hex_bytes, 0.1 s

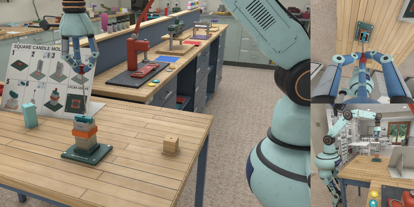R -211 216 766, 0 100 -1, 60 1 80, 10, tips 0 -11 145, 12 7 145, -13 8 145. Base. Camera 507, 0 39 92, 100 0 0

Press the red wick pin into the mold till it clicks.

8477EE833800800800DAE800800800800800800800800800800800800
